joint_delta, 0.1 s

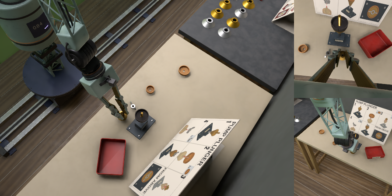R joints 11 43 118 -24 -12 -165, 862 -127 909, 50 -1 -86, -1 -100 0, 21. Torso joints 163. Camera 1167 -403 1896, -24 37 -90, 78 62 5

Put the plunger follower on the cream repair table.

R503513500485486498519
